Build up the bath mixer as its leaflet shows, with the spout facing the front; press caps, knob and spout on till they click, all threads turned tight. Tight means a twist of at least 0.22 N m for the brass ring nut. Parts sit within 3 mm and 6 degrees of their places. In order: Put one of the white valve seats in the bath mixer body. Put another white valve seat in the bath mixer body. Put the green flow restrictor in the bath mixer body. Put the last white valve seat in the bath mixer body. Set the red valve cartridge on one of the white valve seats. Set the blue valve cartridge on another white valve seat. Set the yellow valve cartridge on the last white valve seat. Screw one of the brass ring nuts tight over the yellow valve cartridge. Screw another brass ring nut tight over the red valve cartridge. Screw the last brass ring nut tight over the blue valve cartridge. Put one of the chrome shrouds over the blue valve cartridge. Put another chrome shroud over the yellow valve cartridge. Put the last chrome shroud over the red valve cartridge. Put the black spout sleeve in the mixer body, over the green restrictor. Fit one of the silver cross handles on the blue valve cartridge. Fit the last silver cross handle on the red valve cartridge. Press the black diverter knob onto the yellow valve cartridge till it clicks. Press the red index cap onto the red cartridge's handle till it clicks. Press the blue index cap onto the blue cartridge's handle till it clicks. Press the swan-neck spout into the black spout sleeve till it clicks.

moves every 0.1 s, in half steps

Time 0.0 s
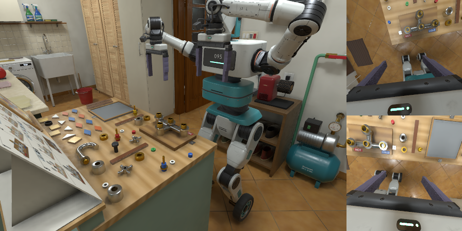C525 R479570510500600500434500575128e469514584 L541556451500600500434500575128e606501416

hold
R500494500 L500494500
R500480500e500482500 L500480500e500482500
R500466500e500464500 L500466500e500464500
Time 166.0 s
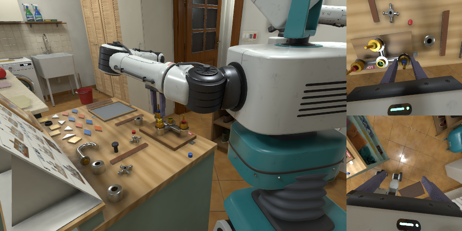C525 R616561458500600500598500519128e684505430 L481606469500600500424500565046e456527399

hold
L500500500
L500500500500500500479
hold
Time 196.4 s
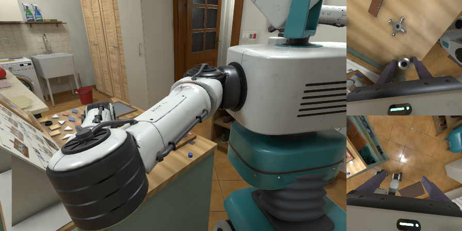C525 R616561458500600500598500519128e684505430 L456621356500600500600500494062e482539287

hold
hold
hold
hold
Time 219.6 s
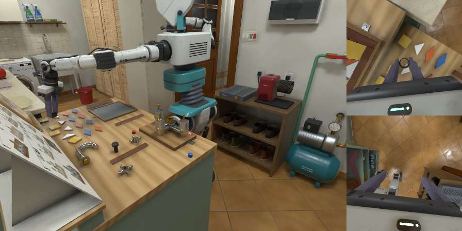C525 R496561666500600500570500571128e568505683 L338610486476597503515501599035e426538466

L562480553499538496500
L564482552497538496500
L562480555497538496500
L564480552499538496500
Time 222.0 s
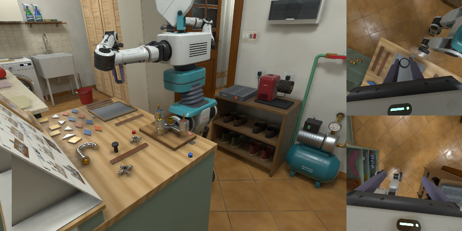C525 R496561666500600500570500571128e568505682 L416584549502599515598500482035e425537467

L505498505
hold
hold
hold
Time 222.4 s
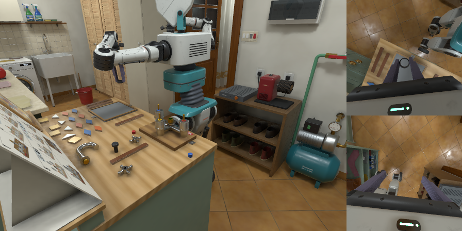C525 R496561666500600500570500571128e568505682 L416584550503599515598500480035e424537468

B499500504
B499500512
B500500521
L500500498 B500500529
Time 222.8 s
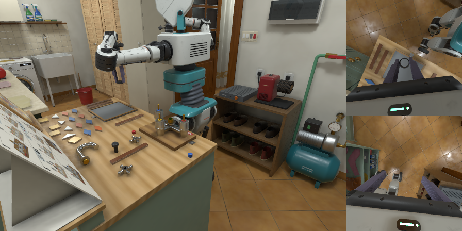C525 R493561665500600500568500574128e564505684 L417584546502599515599500484035e428537464

R498500500 B500500537
B500500545
L500500498 B500500552
R498500498 B500500558
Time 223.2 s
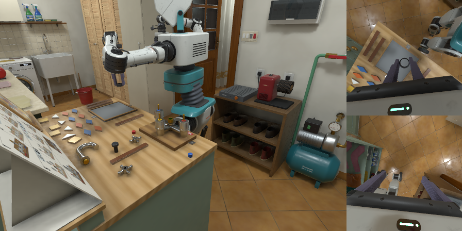C525 R476561659500600500555500583128e547505688 L420584529500599516600500499035e442537452

B500500564
B500500569
B500500573
B500500576
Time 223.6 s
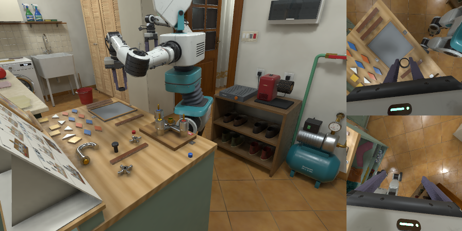C525 R456561645500600500536500593128e520505689 L430584507497599515598500521035e466537436

B500500579
L502500499 B500500581
B500500582
R500500500 L500500500 B500500581
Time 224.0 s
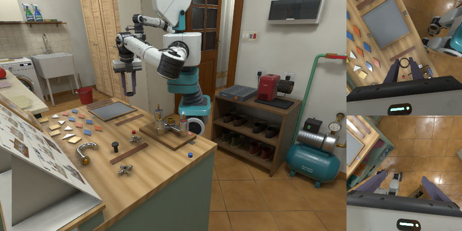C525 R438561625500600500512500599128e489505684 L446584484493599514590500544035e499537425

B500500580
B500500578
B500500576
B500500572
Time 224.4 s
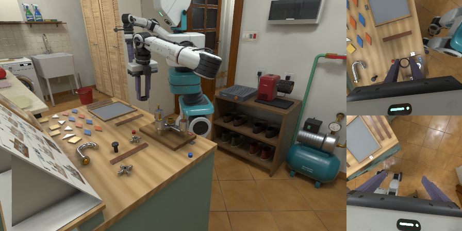C525 R425561603500600500488500599128e461505671 L466584468490599512577500564035e532537422

B500500567
B500500561
B500500555
B500500549
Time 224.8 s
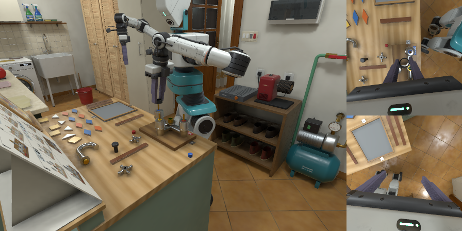C525 R419561586500600500473500596128e441505657 L482584459488599510565500576035e558537426

B500500542
L498500501 B500500534
R500500503 B500500525
B500500517
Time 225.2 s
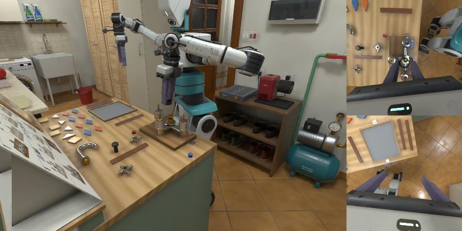C525 R417561573500600500462500592128e431505647 L493584455487599509556500583035e572537430

R500500503 L498500501 B500500509
hold
hold
hold
